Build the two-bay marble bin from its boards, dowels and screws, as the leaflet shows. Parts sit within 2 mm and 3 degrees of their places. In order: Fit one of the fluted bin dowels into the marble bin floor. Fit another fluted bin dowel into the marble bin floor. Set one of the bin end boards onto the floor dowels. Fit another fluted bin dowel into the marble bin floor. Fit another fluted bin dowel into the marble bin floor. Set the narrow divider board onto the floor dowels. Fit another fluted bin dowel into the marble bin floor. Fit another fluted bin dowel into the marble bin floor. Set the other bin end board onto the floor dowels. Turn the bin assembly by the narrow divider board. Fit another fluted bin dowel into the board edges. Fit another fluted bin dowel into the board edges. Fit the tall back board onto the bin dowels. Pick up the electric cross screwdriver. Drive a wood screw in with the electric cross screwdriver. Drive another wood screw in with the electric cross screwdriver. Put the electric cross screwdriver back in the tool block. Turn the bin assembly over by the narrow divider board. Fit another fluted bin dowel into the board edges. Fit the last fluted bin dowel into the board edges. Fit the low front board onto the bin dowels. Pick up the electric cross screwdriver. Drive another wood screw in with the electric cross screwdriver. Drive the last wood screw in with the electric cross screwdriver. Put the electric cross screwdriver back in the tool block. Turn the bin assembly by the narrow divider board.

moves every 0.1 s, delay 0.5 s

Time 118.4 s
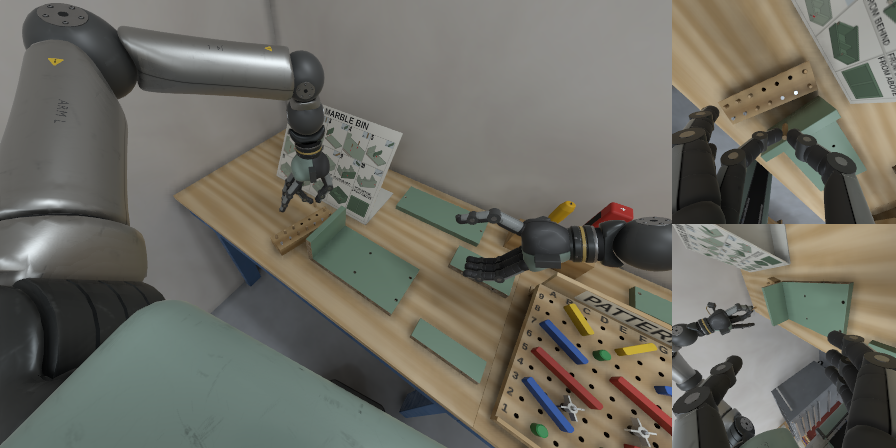C550 R568601320422550537534584458097t500442645i523557647m500557647r477557647e640544218 L490618367500600501598500518003t500512645i523422645m500491647r477414642e425523339

L524527467500498500500
L518530475500498500500
L509526485e519514504
L502519494
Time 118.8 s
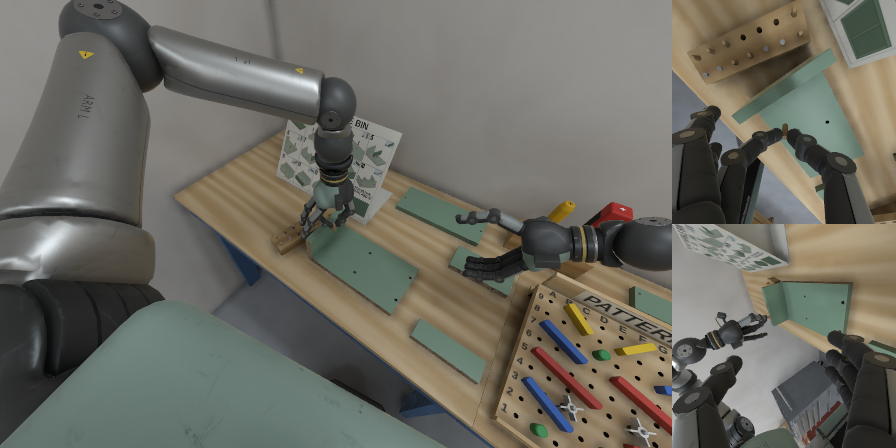C550 R568602320422550537534584458097t500442645i523557647m500557647r477557647e640544218 L502624350499600500597501523003t500512645i523422645m500491647r477419644e433525341

L499509499
hold
hold
hold
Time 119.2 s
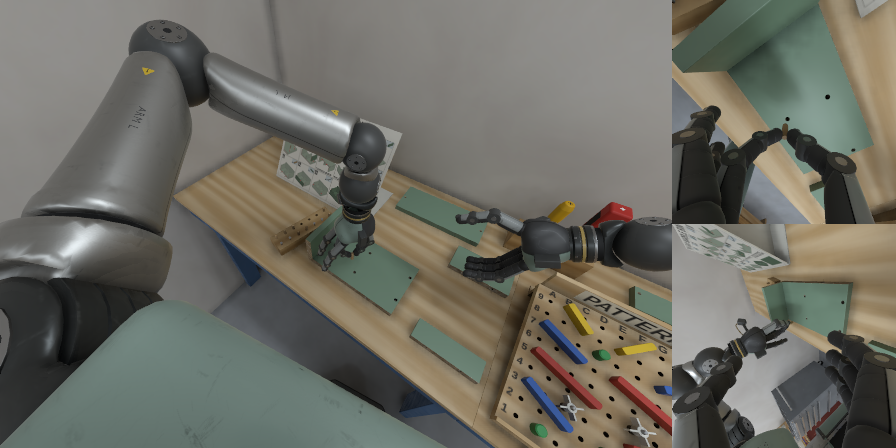C550 R568602320422550537534584458097t500442645i523557647m500557647r477557647e639544218 L513637335499600500596500526003t500512645i523423645m500491647r477422645e448533345

hold
hold
L498499501
hold
